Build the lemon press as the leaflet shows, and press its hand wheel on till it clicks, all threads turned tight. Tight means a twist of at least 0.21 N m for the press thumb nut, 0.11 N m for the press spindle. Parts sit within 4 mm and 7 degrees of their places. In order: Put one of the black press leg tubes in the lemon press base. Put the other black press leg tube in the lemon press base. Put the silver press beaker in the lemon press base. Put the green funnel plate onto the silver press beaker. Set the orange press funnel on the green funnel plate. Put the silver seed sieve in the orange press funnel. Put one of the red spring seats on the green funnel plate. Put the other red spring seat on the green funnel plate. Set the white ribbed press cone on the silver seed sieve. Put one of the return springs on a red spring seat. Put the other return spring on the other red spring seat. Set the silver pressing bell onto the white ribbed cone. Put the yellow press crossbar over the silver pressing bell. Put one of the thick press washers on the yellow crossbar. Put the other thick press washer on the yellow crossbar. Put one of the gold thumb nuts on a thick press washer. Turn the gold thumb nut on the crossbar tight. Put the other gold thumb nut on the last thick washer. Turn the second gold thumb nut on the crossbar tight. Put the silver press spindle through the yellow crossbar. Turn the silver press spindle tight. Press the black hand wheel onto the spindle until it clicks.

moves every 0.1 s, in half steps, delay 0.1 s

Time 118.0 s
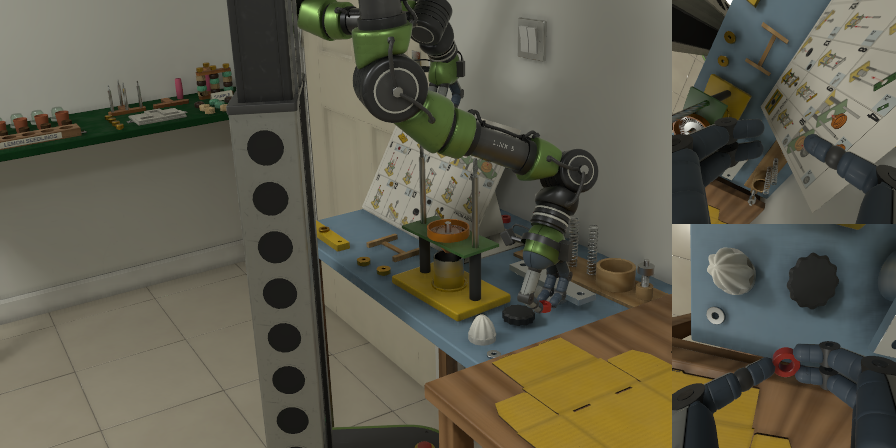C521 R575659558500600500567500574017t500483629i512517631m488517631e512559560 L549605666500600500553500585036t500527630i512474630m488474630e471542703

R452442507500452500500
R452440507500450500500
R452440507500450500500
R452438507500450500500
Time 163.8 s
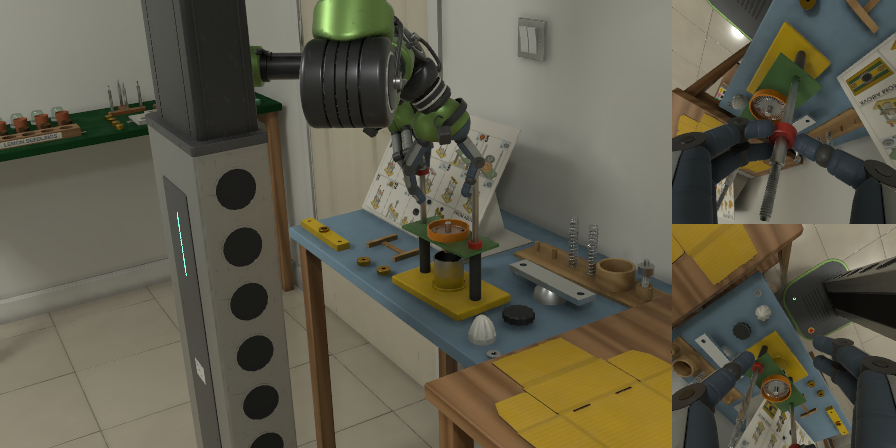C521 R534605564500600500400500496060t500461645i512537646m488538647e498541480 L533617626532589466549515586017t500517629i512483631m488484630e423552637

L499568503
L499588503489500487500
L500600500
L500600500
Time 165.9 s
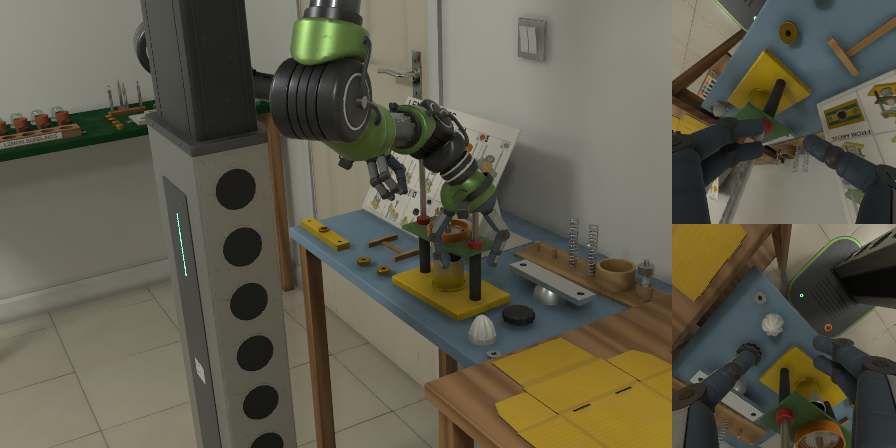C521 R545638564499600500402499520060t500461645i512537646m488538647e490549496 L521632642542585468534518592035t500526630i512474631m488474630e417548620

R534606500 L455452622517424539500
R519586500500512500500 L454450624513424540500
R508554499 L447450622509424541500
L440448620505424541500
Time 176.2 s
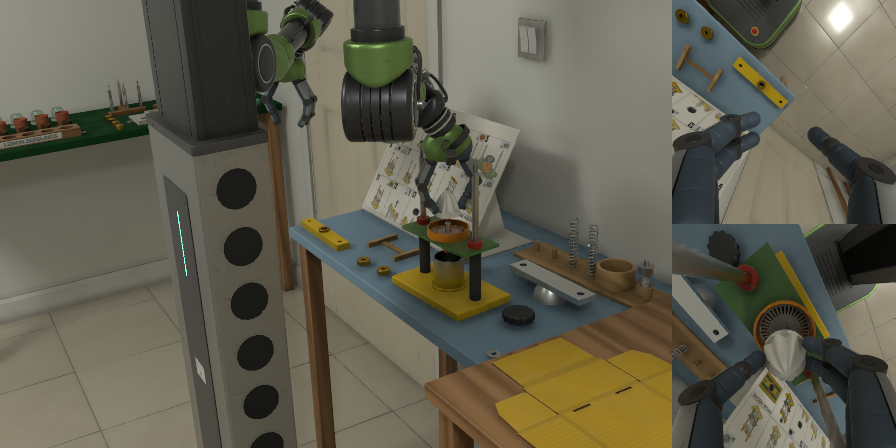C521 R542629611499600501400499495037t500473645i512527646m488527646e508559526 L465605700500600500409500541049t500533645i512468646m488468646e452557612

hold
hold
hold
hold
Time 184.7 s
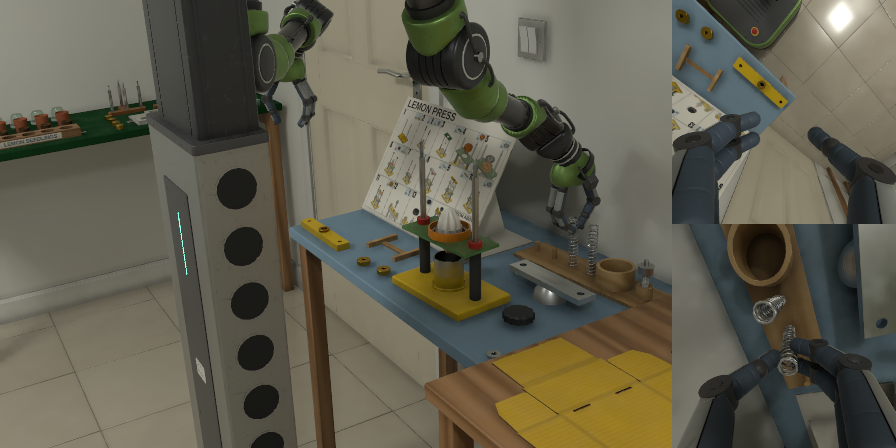C521 R608649628509599503405510470009t500489644i512514646m488515646e537550565 L465605700500600500409500541049t500533645i512468646m488468646e452557612

R499448498
R499440498
R497442499
R497458499
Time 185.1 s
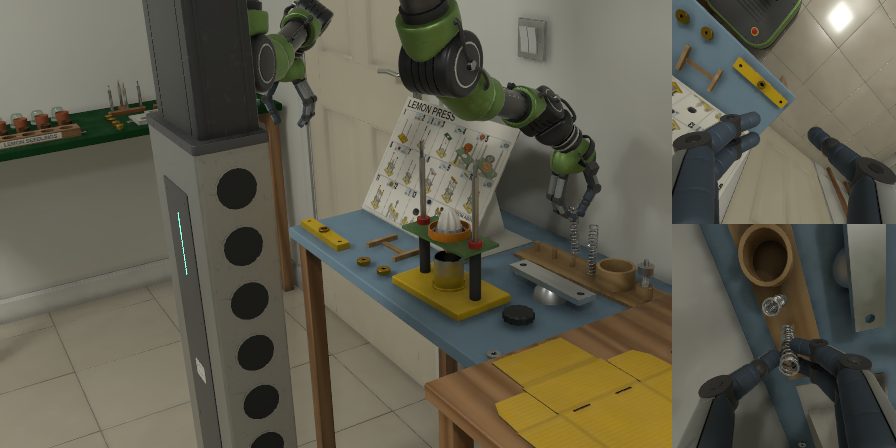C521 R608642628510599504405510470009t500489644i512514646m488515646e534552562 L465605700500600500409500541049t500533645i512468646m488468646e452557612

hold
R499490498
hold
hold
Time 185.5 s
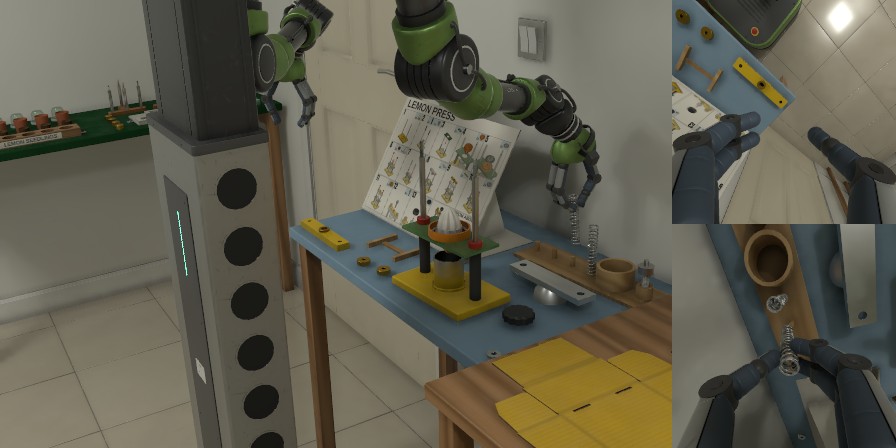C521 R608638628510599504405510470009t500489644i512514646m488515646e532553560 L465605700500600500409500541049t500533645i512468646m488468646e452557612

hold
R493492498
R485486499
R468470498
R453456496
R431436495500498500500
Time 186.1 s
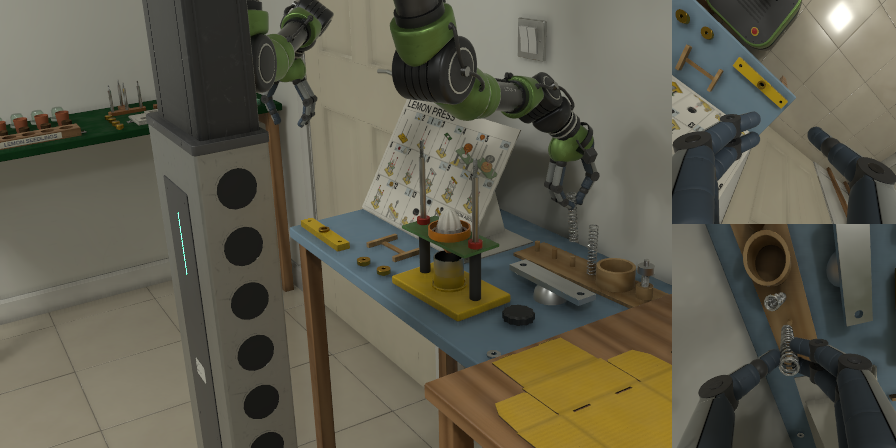C521 R606636628510599504405510470009t500489644i512514646m488515646e530554558 L465605700500600500409500541049t500533645i512468646m488468646e452557612

R414420494
R402408496
R396402496
R394402497498498501500t500512495i500489496m500488495
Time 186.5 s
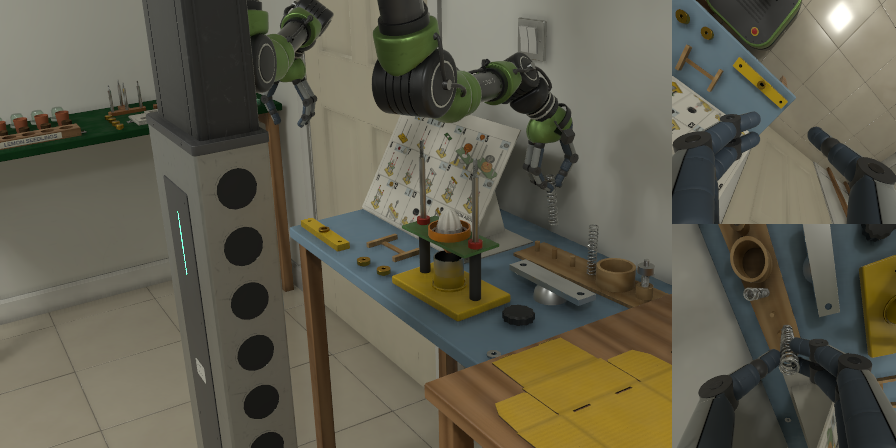C521 R594625627510599504405511469009t500489644i512514646m488515646e522557550 L465605700500600500409500541049t500533645i512468646m488468646e452557612

R393400495
R393400495
R393400495501496502500
R393400495
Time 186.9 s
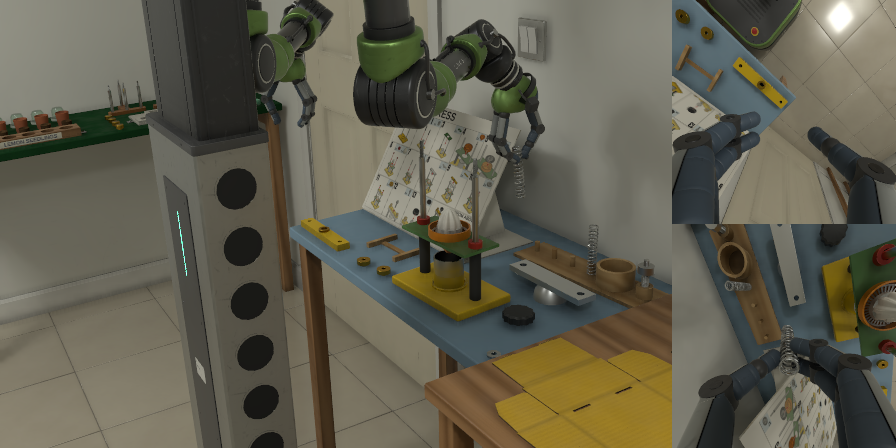C521 R577609627510599503406511469009t500489644i512514646m488515646e515559543 L465605700500600500409500541049t500533645i512468646m488468646e452557612

R393400495501496502500
R393402495498496501500
R394402497498496501500
R394402497498496501500
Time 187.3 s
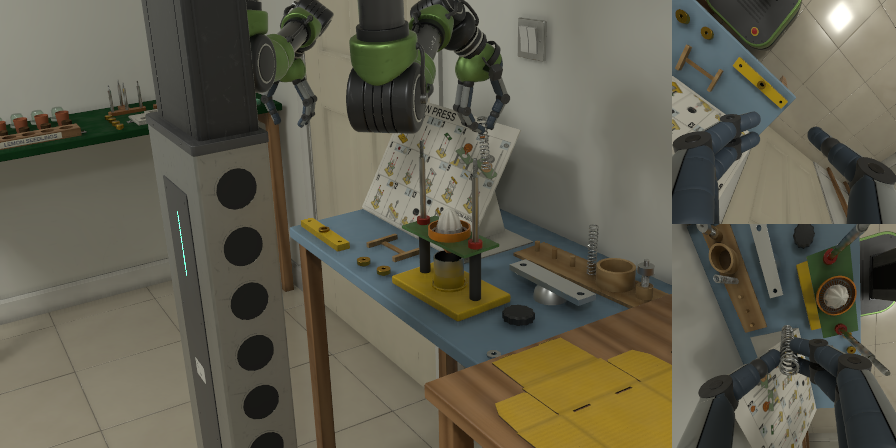C521 R562595626510599504406511467009t500489644i512514646m488514646e511559538 L465605700500600500409500541049t500533645i512468646m488468646e452557612

R394400497499496503500
R398400497499494503500
R405406497
R423434497500496500500
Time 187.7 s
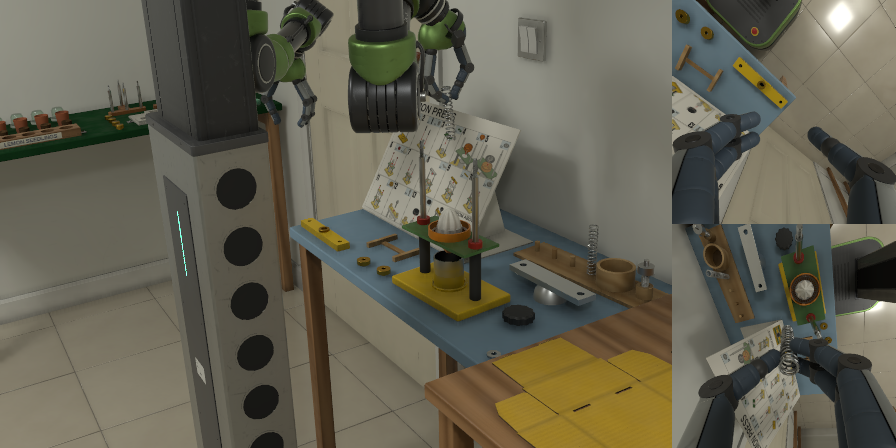C521 R543577626510599504407510464009t500489644i512514646m488514646e511559540 L465605700500600500409500541049t500533645i512468646m488468646e452557612

R444466497500496500500
R468490498
hold
hold
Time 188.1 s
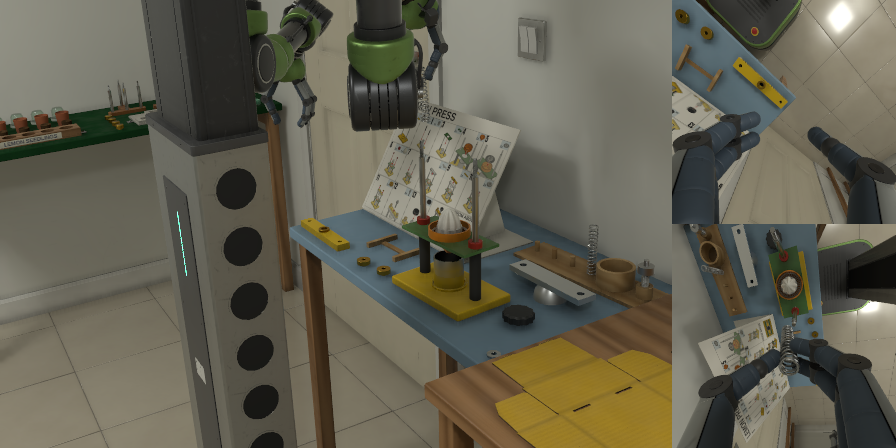C521 R533569626510599504408511462009t500489644i512514646m488514646e510559542 L465605700500600500409500541049t500533645i512468646m488468646e452557612

R497500499
hold
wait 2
R502504499497500509500t500511496m500487495
R506510500494500519500
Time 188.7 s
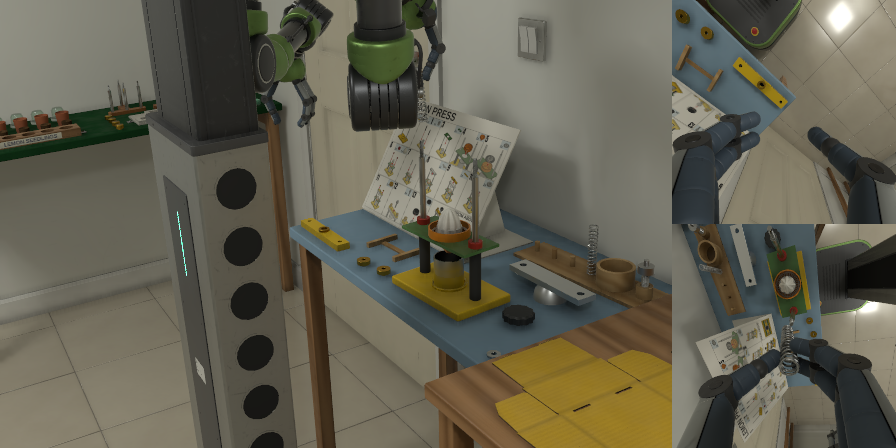C521 R532569626509599504408510462009t500489644i512514646m488514646e510559542 L465605700500600500409500541049t500533645i512468646m488468646e452557612

R506522500494500519500
R504532501
R499540498
R499542498
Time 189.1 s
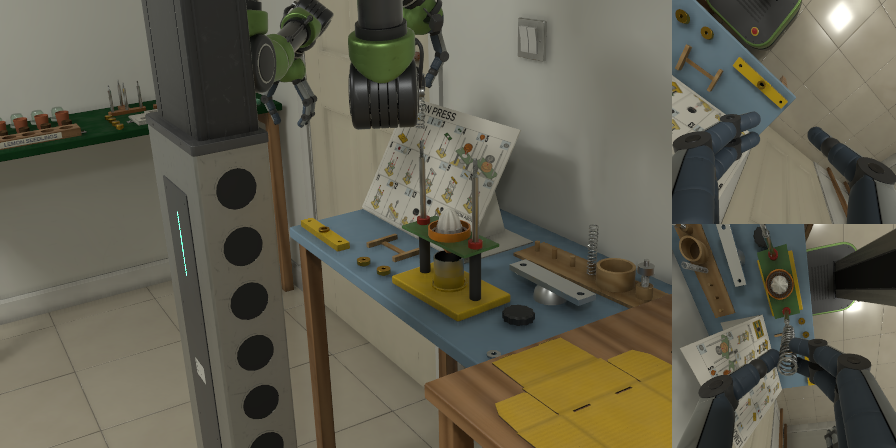C521 R533573626501600501408501462009t500488645i512514646m488514646e511559544 L465605700500600500409500541049t500533645i512468646m488468646e452557612

R499544496
R499546496
R499548496
R499546498
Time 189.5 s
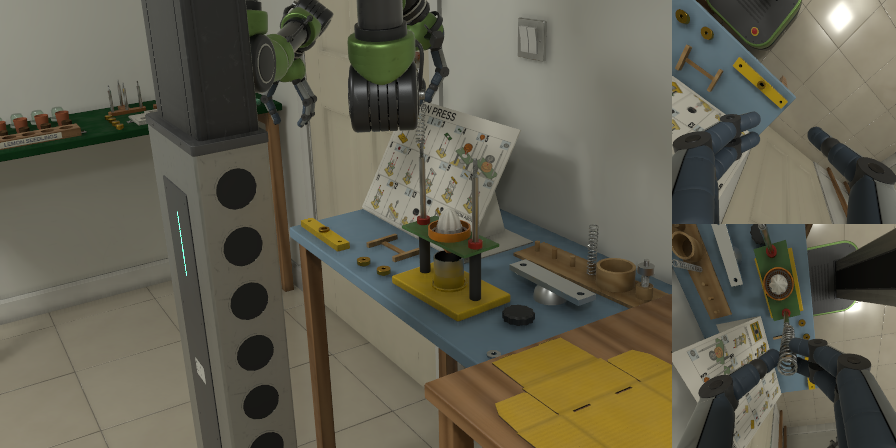C521 R533580626500600500408500462009t500488645i512514646m488514646e511559541 L465605700500600500409500541049t500533645i512468646m488468646e452557612

R499534498
hold
hold
hold
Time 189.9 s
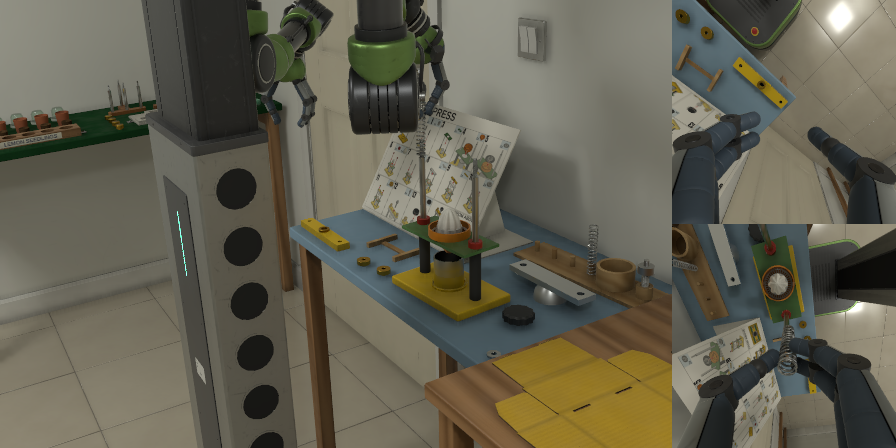C521 R533586626500600501408500462009t500488645i512514646m488514646e510559538 L465605700500600500409500541049t500533645i512468646m488468646e452557612

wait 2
R499502498
R497506499
R497510499
R497512499
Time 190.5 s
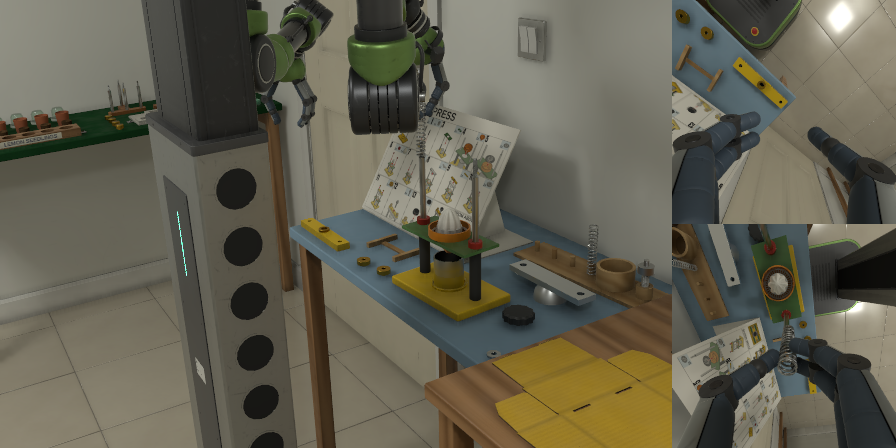C521 R533586626500600501408501462009t500488645i512514646m488514646e510559538 L465605700500600500409500541049t500533645i512468646m488468646e452557612

R499498498
hold
hold
hold
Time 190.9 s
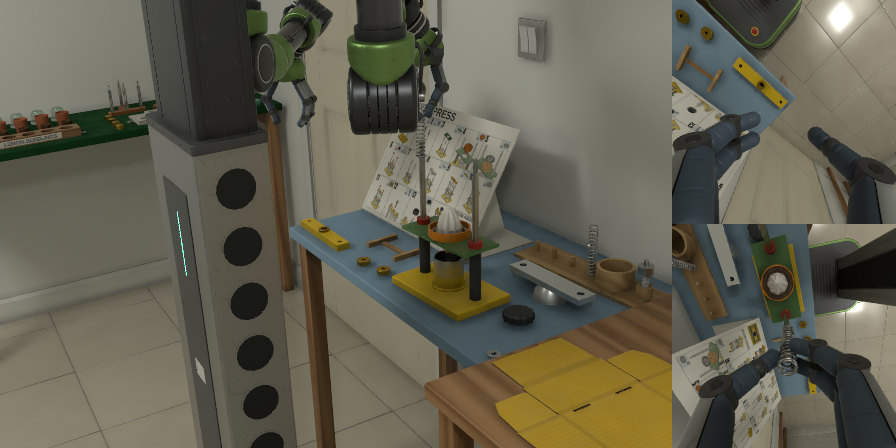C521 R533587626500600501408501462009t500488645i512513645m488513646e510559538 L465605700500600500409500541049t500533645i512468646m488468646e452557612

hold
hold
hold
R499496498
R499492498
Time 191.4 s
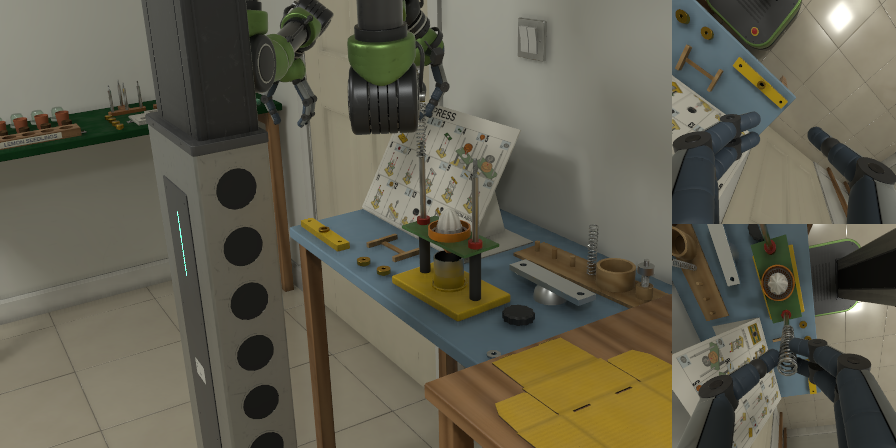C521 R533587626500600501408501462009t500488645i512513645m488513646e510559538 L465605700500600500409500541049t500533645i512468646m488468646e452557612

R497492497503500497500
R496496495504500494500
hold
hold
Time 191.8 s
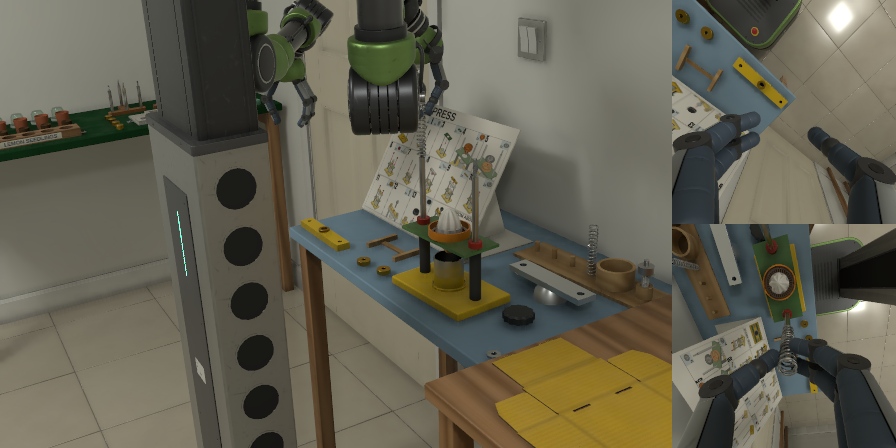C521 R533586626502600502408503462009t500488645i512513645m488513646e510559537 L465605700500600500409500541049t500533645i512468646m488468646e452557612

hold
hold
R499502498
R499506498
R499510498
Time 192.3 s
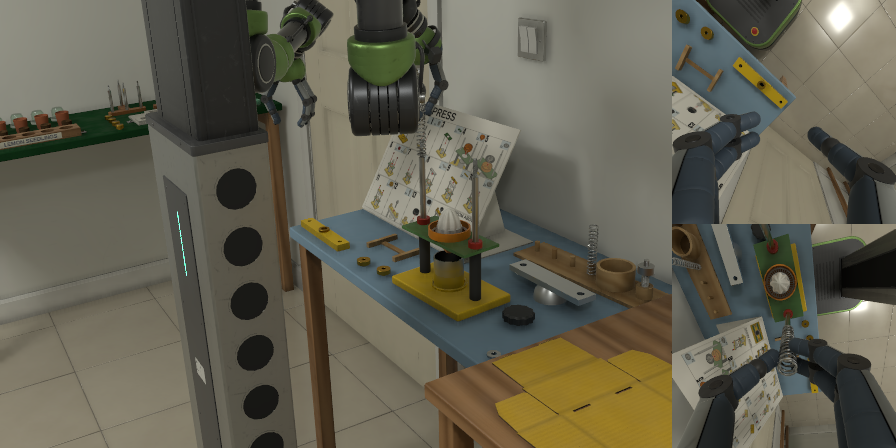C521 R533586626503600503408504462009t500488645i512513645m488513646e510559537 L465605700500600500409500541049t500533645i512468646m488468646e452557612

R499512498
hold
R499506498
hold
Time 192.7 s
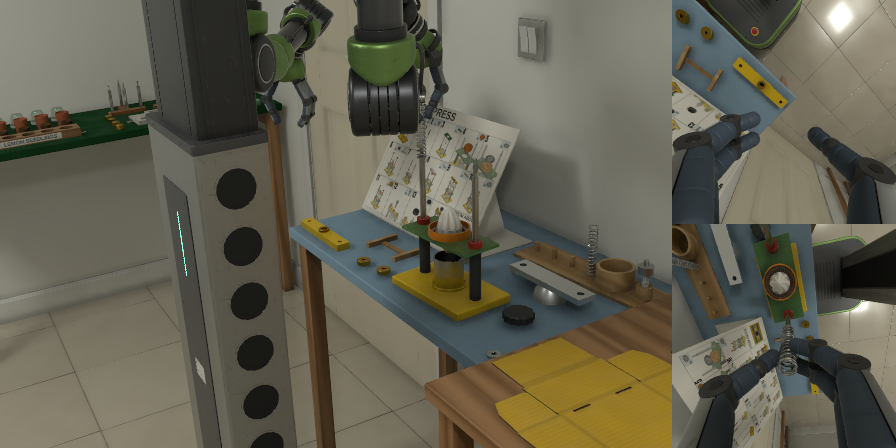C521 R533587626503600502408504462009t500488645i512513645m488513646e510559536 L465605700500600500409500541049t500533645i512468646m488468646e452557612

Rt500513495i500491497m500489496
hold
hold
R497516499
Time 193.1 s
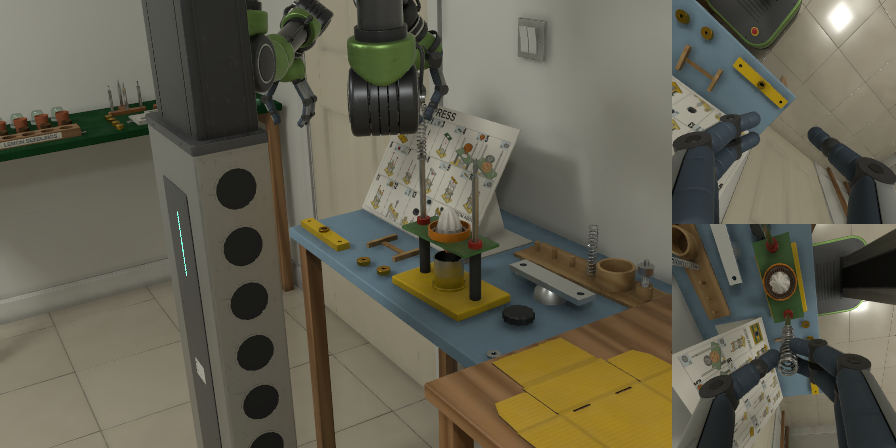C521 R533588626503600502408504462009t500488645i512514646m488514646e510559536 L465605700500600500409500541049t500533645i512468646m488468646e452557612

R497534499
R499560496
R499578496
R499592496
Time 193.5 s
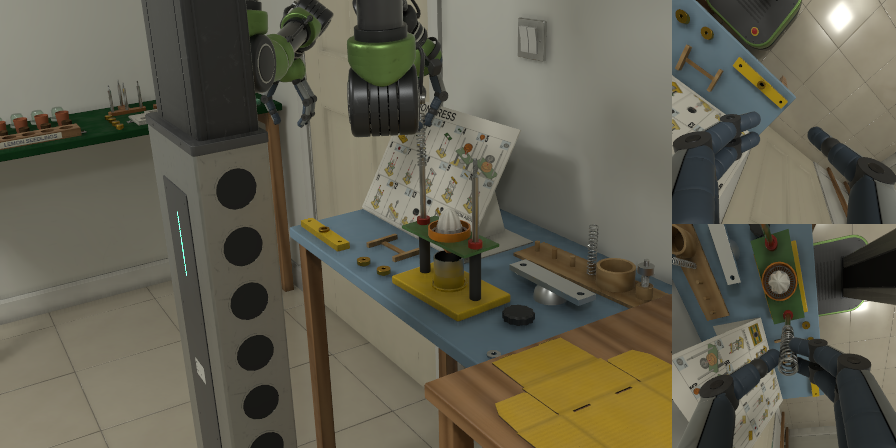C521 R533592626503600502408504462009t500488645i512514646m488514646e510559535 L465605700500600500409500541049t500533645i512468646m488468646e452557612

R499596496
R499594496
R499586496
R499568498
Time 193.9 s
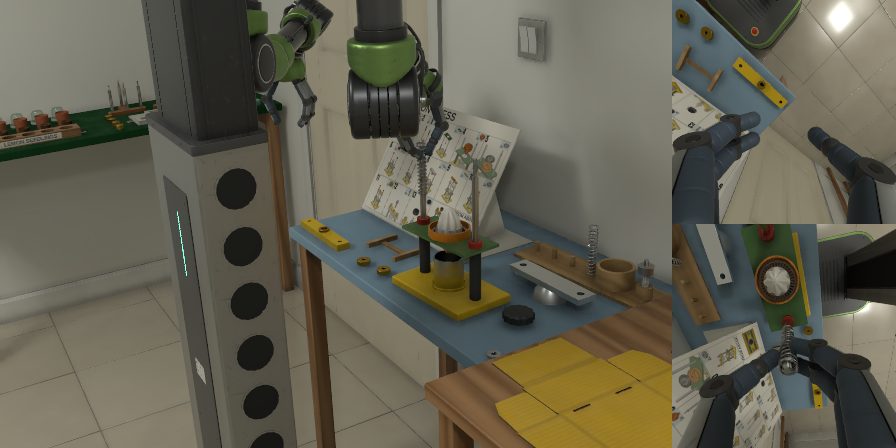C521 R533607626503600502408503462009t500488645i512514646m488514646e510559532 L465605700500600500409500541049t500533645i512468646m488468646e452557612

R499550498
R499528498
hold
hold
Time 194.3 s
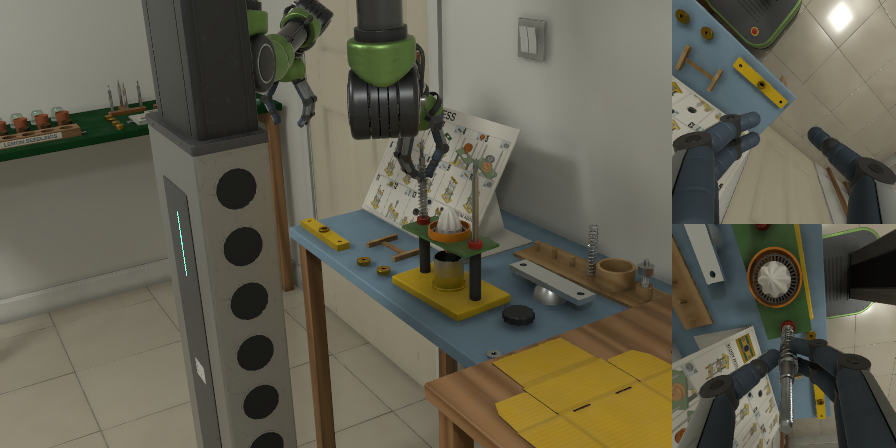C521 R533617626503600502408503462009t500488645i512514646m488514646e510559532 L465605700500600500409500541049t500533645i512468646m488468646e452557612

hold
hold
Rt500506498i500495499m500494498
Rt500501500i500499500m500499500
Rt500499500i500501500m500501500
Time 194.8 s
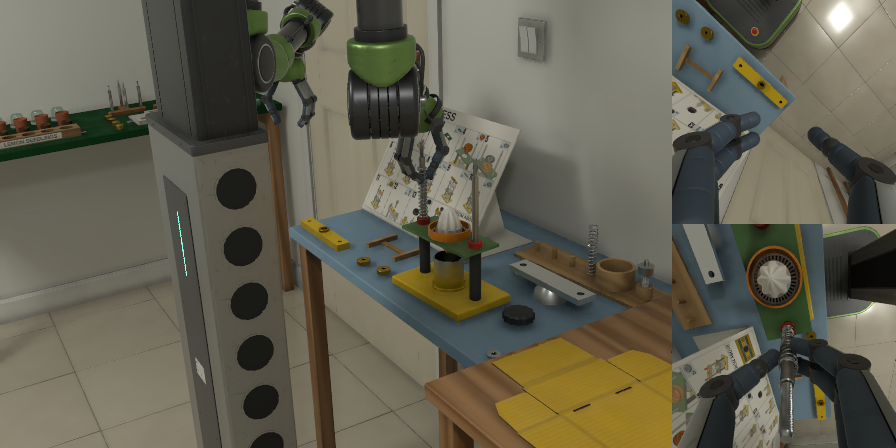C521 R533618626503600502408504462009t500488645i512514646m488514646e510559532 L465605700500600500409500541049t500533645i512468646m488468646e452557612

Rt500497500i500503500m500503500
Rt500496499i500504499m500504499
Rt500490500i500509500m500508500
Rt500489500i500510500m500510500
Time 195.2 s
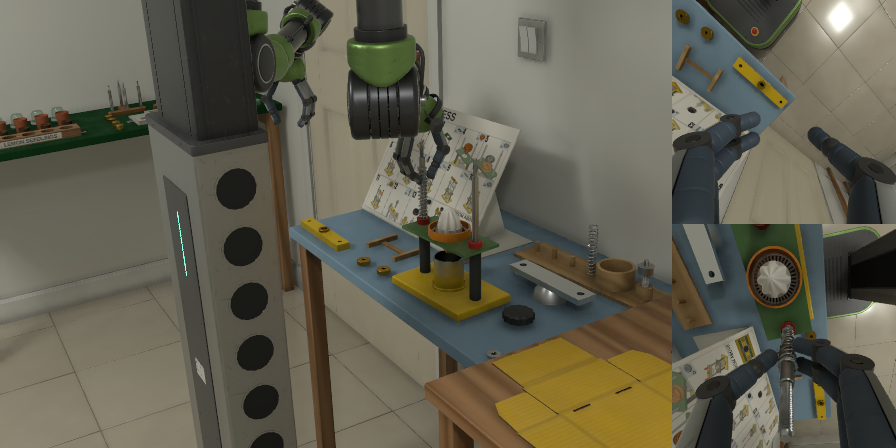C521 R533617626503600502408504462017t500484645i512517646m488518646e510559532 L465605700500600500409500541049t500533645i512468646m488468646e452557612

Ri500506500m500506500
Ri500502500m500503500
hold
R497490499i500500501
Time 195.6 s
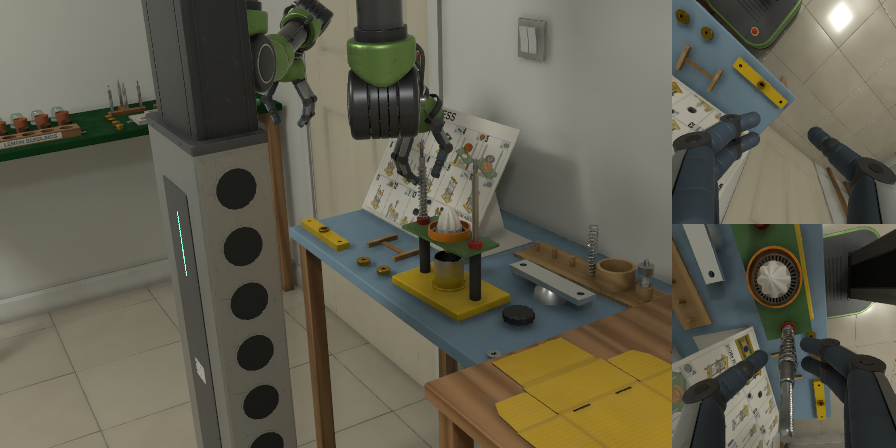C521 R533618626503600502408504462034t500474646i512525646m488525646e510559532 L465605700500600500409500541049t500533645i512468646m488468646e452557612

R497472499
R497442499
R499406498
R510386497
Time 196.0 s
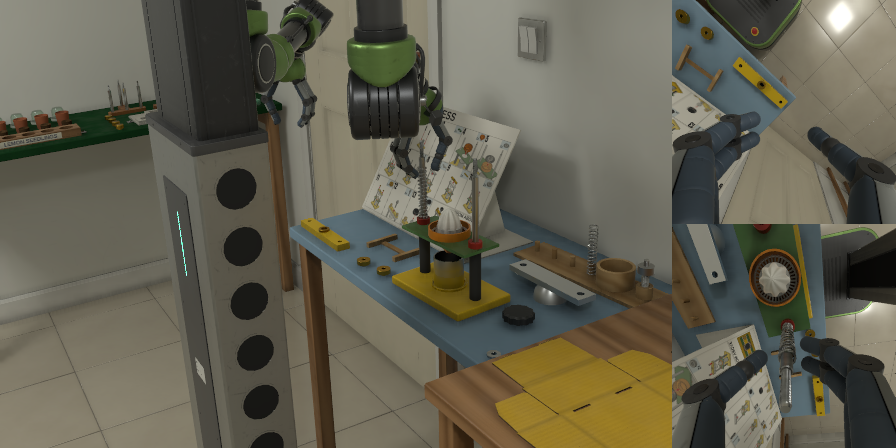C521 R533612626503600503408504462034t500474646i512525647m488525646e510559532 L465605700500600500409500541049t500533645i512468646m488468646e452557612

R527380493499502503500
R559410487499504503500
R594456484499508503500
R620504482499508503500
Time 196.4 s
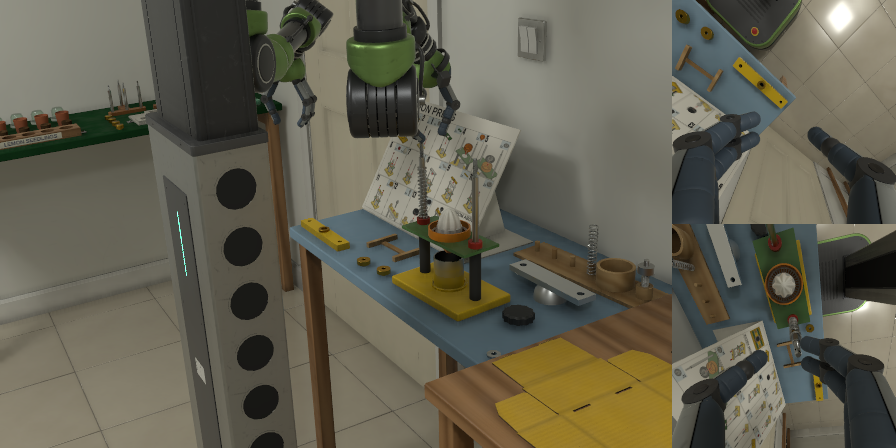C521 R538595625502600502407502463034t500474646i512525647m488525646e510559533 L465605700500600500409500541049t500533645i512468646m488468646e452557612

R633538482498510501500
R635558483498510501500
R632570485497510499500
R630574485499508498500
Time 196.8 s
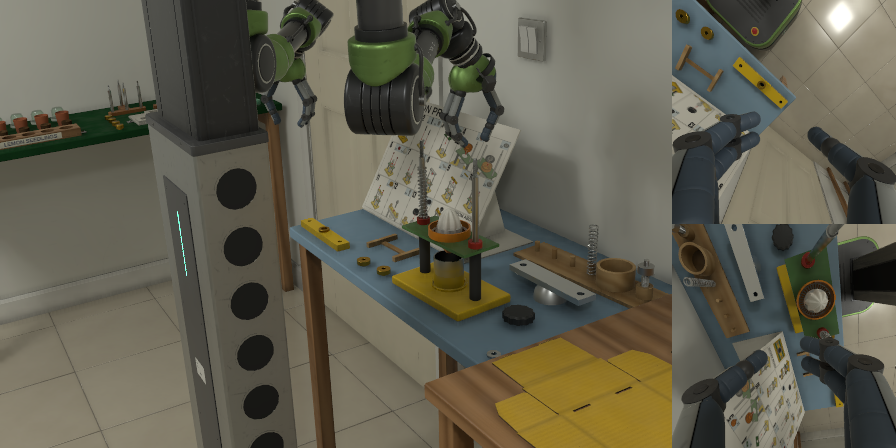C521 R559601623500600501405501468034t500474646i512525647m488525646e511559536 L465605700500600500409500541049t500533645i512468646m488468646e452557612

R628578486499508498500
R627578484499508498500
R627580484500508500500
R629578483500508500500
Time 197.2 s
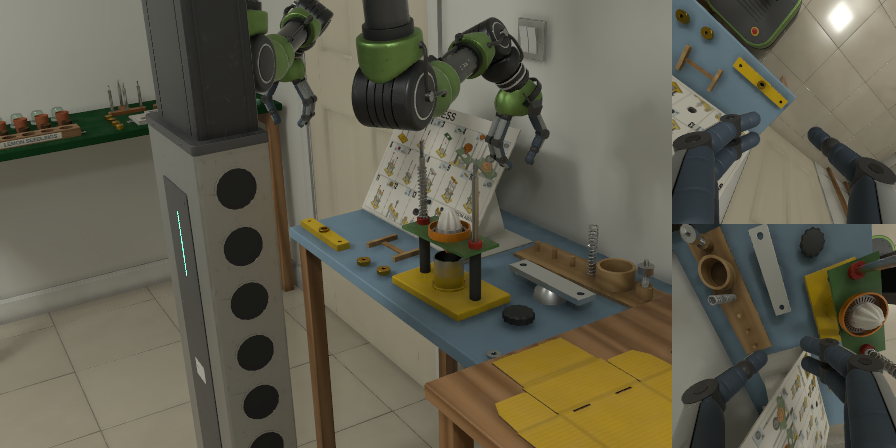C521 R580613621500600500404500472034t500474646i512525647m488525646e515559542 L465605700500600500409500541049t500533645i512468646m488468646e452557612

R630576485500508500500
R630574485499508498500
R630572485499508498500
R611572485
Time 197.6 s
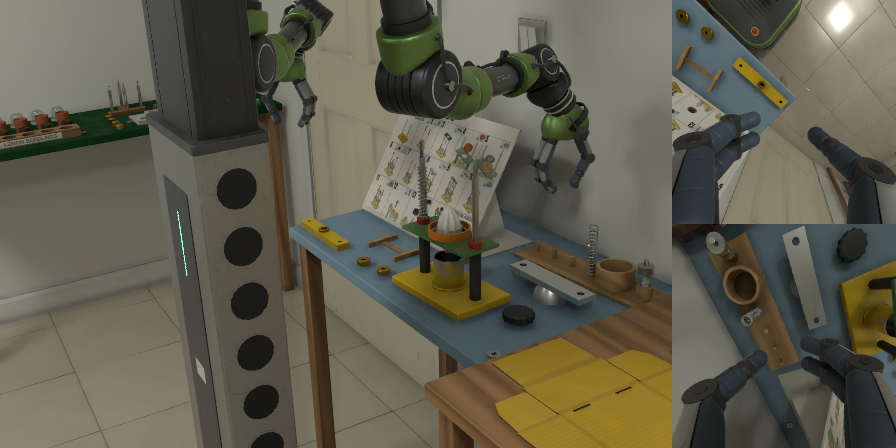C521 R598624619499600500403499476034t500474646i512525647m488525646e524557551 L465605700500600500409500541049t500533645i512468646m488468646e452557612

R580574489
R546562492502502499500
R520538496
R506516498
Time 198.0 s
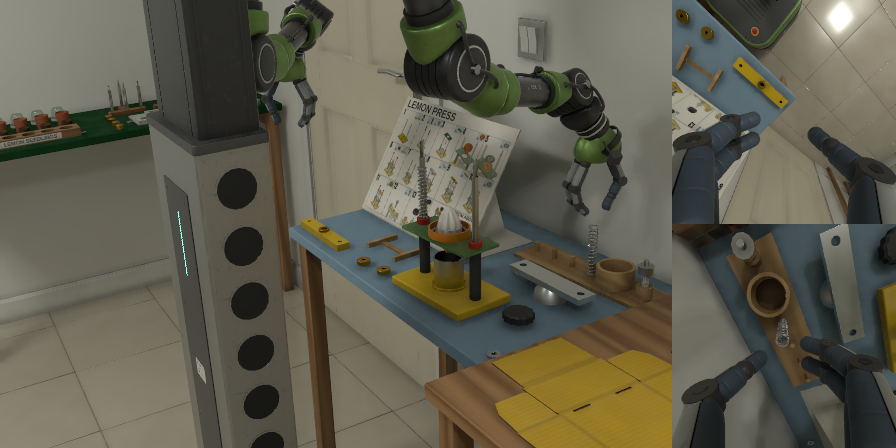C521 R614637617499600500402499478034t500474646i512525647m488525646e535553558 L465605700500600500409500541049t500533645i512468646m488468646e452557612

hold
hold
hold
hold
hold
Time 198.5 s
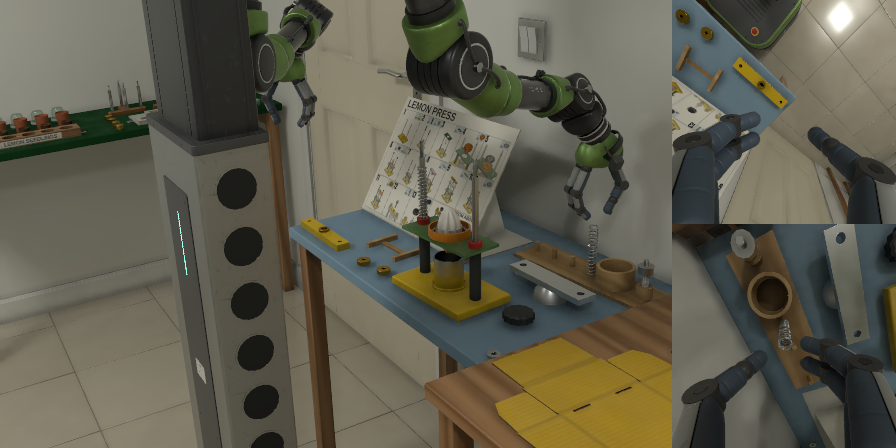C521 R614638617500600500402500479034t500474646i512525647m488525646e537552559 L465605700500600500409500541049t500533645i512468646m488468646e452557612

R499516498
R499534498499500498500
R499550498
R499554498
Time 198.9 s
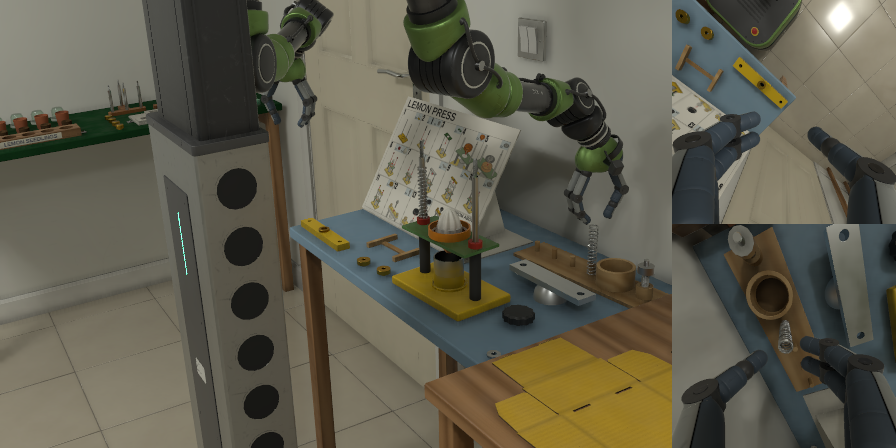C521 R614641617500600500402500479034t500474646i512525647m488525646e537552559 L465605700500600500409500541049t500533645i512468646m488468646e452557612

R499550498
R497540499
R497524499
hold
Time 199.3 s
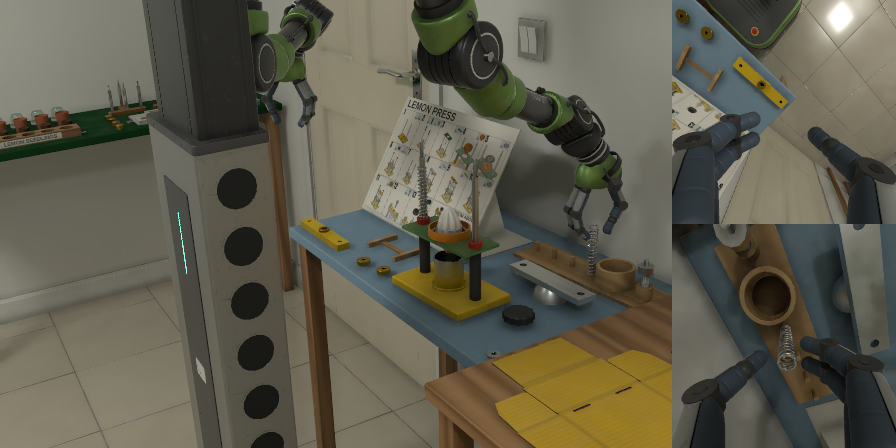C521 R614649617500600500402500479034t500474646i512525647m488525646e541549563 L465605700500600500409500541049t500533645i512468646m488468646e452557612

hold
hold
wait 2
Rt500504500i500495500m500497501
Rt500505500i500494500m500496501
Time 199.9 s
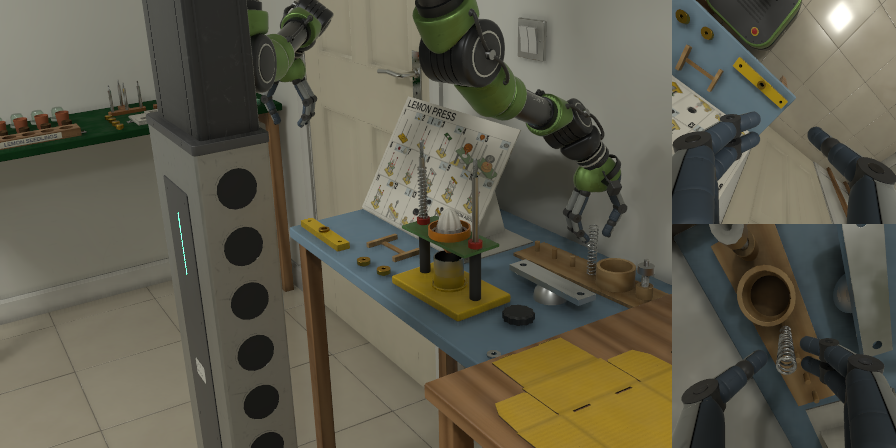C521 R614650617500600500402500479034t500474646i512525647m488525646e542549564 L465605700500600500409500541049t500533645i512468646m488468646e452557612

Rt500505500i500494500m500495500
Rt500505500i500494500m500494500
Rt500505500i500494500m500494500
Rt500505500i500494500m500494500
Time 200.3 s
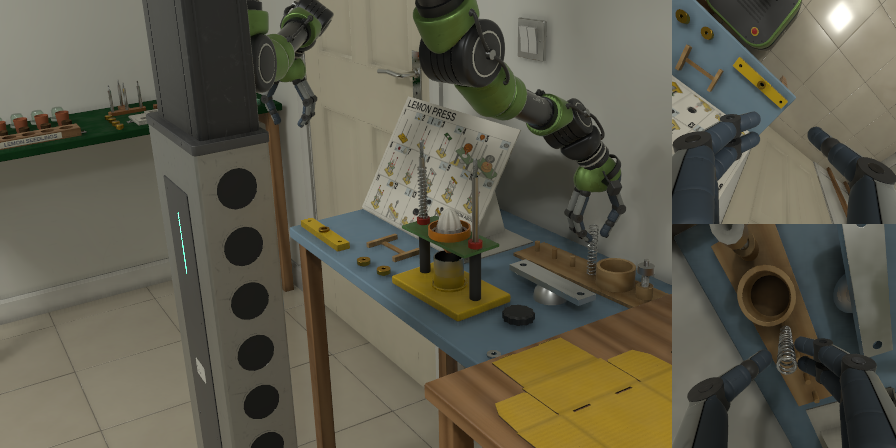C521 R614650617500600500402500479023t500479646i512519647m488520647e542549564 L465605700500600500409500541049t500533645i512468646m488468646e452557612

Rt500505500i500494500m500494500
Rt500505500i500494500m500494500
Rt500501500i500499500m500494500
Rt500501499i500497499m500498499
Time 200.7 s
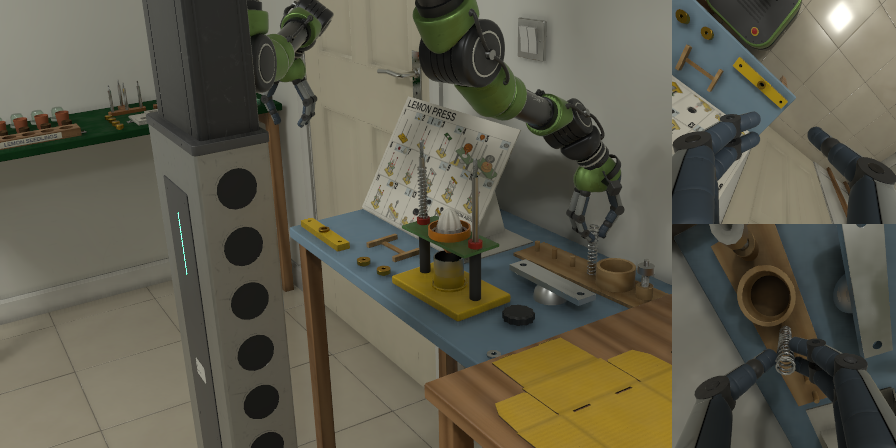C521 R614650617500600500402500479012t500484646i512513648m488514647e542549564 L465605700500600500409500541049t500533645i512468646m488468646e452557612

Rt500507497i500493497m500495498
Rt500513495i500489496m500493497
Ri500490496m500493497
R499490498m500493497
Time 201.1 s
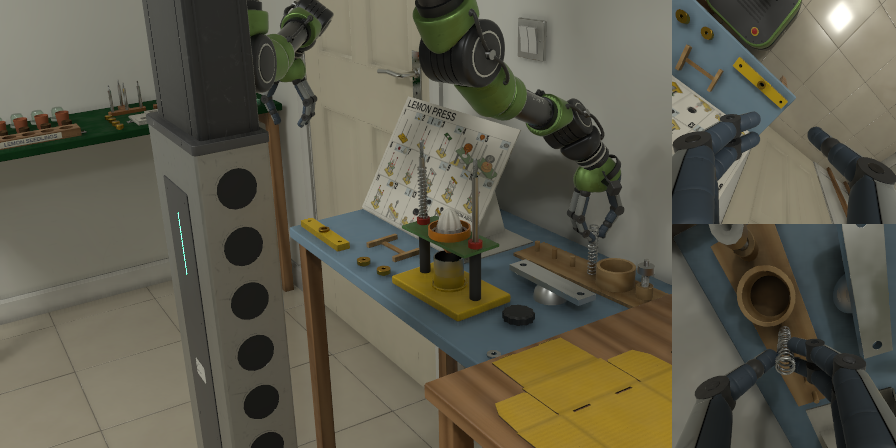C521 R614650617500600500402500479010t500485645i512512647m488512647e542549564 L465605700500600500409500541049t500533645i512468646m488468646e452557612

R499480498t500510496
R499464498
R499448498
R497440499
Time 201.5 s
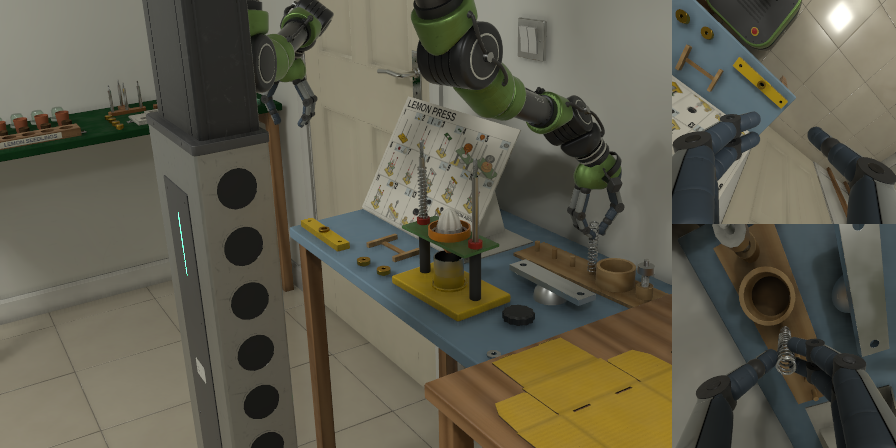C521 R614648617500600500402500479009t500486645i512512647m488512647e541550562 L465605700500600500409500541049t500533645i512468646m488468646e452557612

R497442499
R497458499
hold
hold
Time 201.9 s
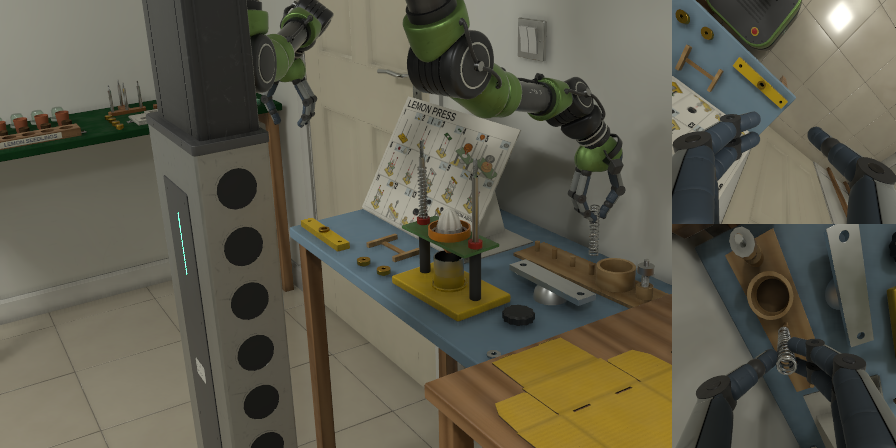C521 R614640617500600500402500479009t500486645i512512647m488512647e537552559 L465605700500600500409500541049t500533645i512468646m488468646e452557612

hold
hold
R492490496
R482480491500502500500
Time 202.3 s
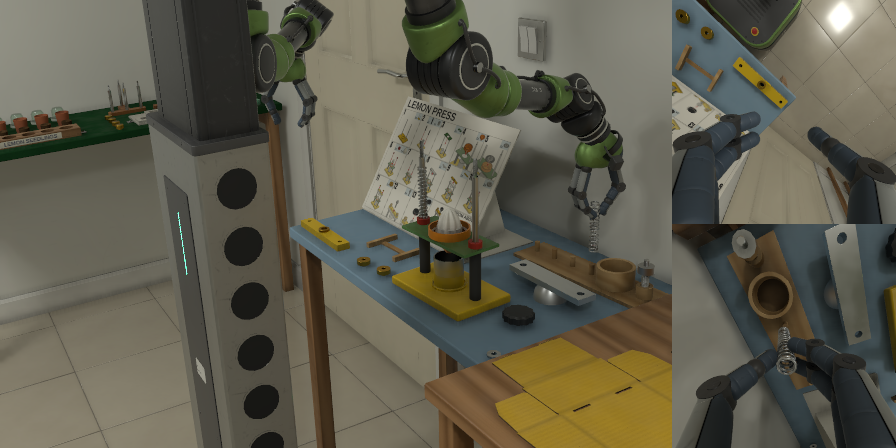C521 R614638617500600500402500479009t500486645i512512647m488512647e537552559 L465605700500600500409500541049t500533645i512468646m488468646e452557612

R466462486500504500500
R449444479500506500500
R430422472500508500500
R416406466500510500500t500511496i500489496m500492497
